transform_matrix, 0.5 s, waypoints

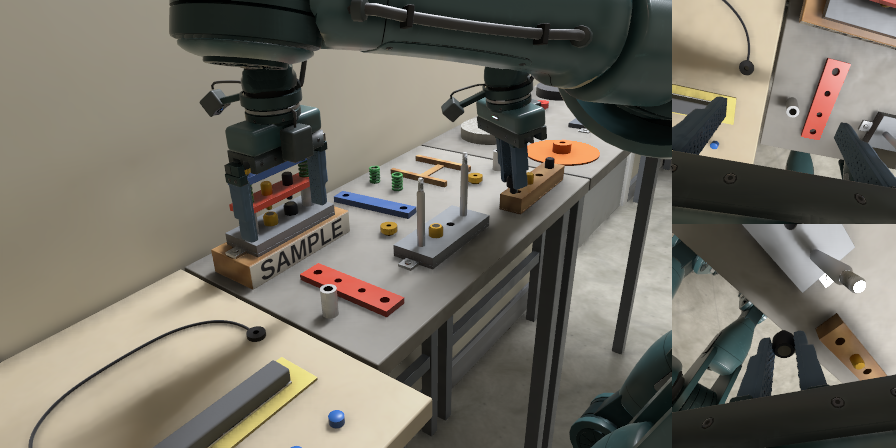R 305 -78 95, -7 -13 -99, 87 -50 0, 22. L 431 289 152, 0 0 -100, 0 -100 0, 110. Base. Camera -59 717 456, 61 -65 -45, -75 -66 -7
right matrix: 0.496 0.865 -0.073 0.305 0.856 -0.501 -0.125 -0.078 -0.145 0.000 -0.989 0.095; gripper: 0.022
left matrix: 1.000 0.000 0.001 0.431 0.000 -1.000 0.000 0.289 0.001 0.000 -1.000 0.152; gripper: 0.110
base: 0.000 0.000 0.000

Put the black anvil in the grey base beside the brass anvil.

right matrix: 0.497 0.865 -0.074 0.375 0.856 -0.502 -0.121 -0.013 -0.141 -0.003 -0.990 0.078; gripper: 0.000
